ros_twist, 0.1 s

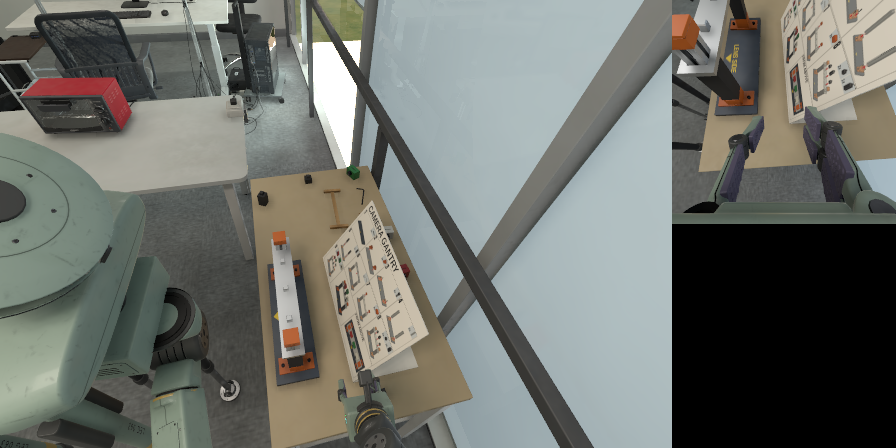R 605 -131 178, -1 63 -78, 100 1 0, 51. Base. Camera 506 -305 939, 12 64 -76, 99 -14 4

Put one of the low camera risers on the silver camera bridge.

twist: {linear: {x: 0.207, y: -0.105, z: -0.171}, angular: {x: -0.18, y: -0.01, z: 0.28}}
gripper: {position: 0.051}
cmd_vel: {linear: {x: 0.000, y: 0.000}, angular: {z: 0.00}}
